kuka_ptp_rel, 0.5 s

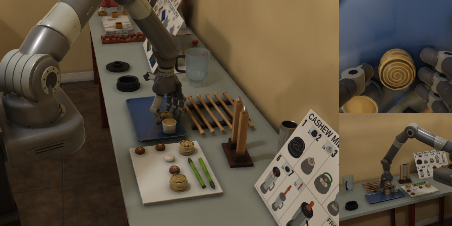R joints -38 57 -13 88 8 43 -21, 591 289 842, 0 0 -100, 91 42 0, 66, tips 0 -45 176, 30 43 178, 0 44 178, -30 43 178. Torso joints 846. Base. Camera -104 -1016 1672, 42 77 -49, 88 -48 0

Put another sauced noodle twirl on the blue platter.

PTP_REL {A1 -0.13, A2 -6.21, A3 -0.99, A4 4.06, A5 -1.82, A6 2.54, A7 -0.56}
GRIP(72.5)
SET_thumb({thumb_x 0.0, thumb_y -3.6, thumb_z 0.0})
SET_index({index_x 0.0, index_y 3.1, index_z -0.1})
SET_middle({middle_x 0.0, middle_y 3.2, middle_z 0.1})
SET_ring({ring_x 0.0, ring_y 3.1, ring_z -0.1})
